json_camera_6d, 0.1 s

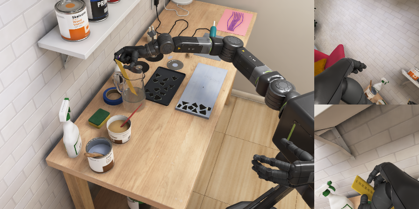R -162 -165 1389, -59 79 -15, -77 -49 42, 18, tips 17 23 107, 17 67 109, 6 45 63, -10 43 56, -22 42 51. L 302 122 847, -61 -40 69, 79 -34 50, 96, tips 15 12 123, 21 -106 124, 4 -106 125, -13 -107 122, -28 -104 102. Camera 2055, 1 -70 -71
{"right": {"position": [-0.162, -0.165, 1.389], "rotation": [-0.257, -0.359, -0.897, -0.766, -0.490, 0.415], "gripper": 0.018, "thumb": [0.017, 0.023, 0.107], "index": [0.017, 0.067, 0.109], "middle": [0.006, 0.045, 0.063], "ring": [-0.010, 0.043, 0.056], "little": [-0.022, 0.042, 0.051]}, "left": {"position": [0.302, 0.122, 0.847], "rotation": [-0.030, -0.851, -0.524, 0.795, -0.338, 0.504], "gripper": 0.096, "thumb": [0.015, 0.012, 0.123], "index": [0.021, -0.106, 0.124], "middle": [0.004, -0.106, 0.125], "ring": [-0.013, -0.107, 0.122], "little": [-0.028, -0.104, 0.102]}}

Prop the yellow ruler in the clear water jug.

{"right": {"position": [-0.160, -0.154, 1.409], "rotation": [-0.292, -0.336, -0.896, -0.765, -0.480, 0.429], "gripper": 0.003, "thumb": [0.016, 0.026, 0.105], "index": [0.019, 0.058, 0.105], "middle": [0.006, 0.044, 0.063], "ring": [-0.011, 0.042, 0.056], "little": [-0.021, 0.041, 0.051]}, "left": {"position": [0.302, 0.122, 0.847], "rotation": [-0.029, -0.851, -0.525, 0.795, -0.339, 0.504], "gripper": 0.096, "thumb": [0.015, 0.012, 0.123], "index": [0.021, -0.106, 0.124], "middle": [0.004, -0.106, 0.125], "ring": [-0.013, -0.107, 0.122], "little": [-0.028, -0.104, 0.102]}}
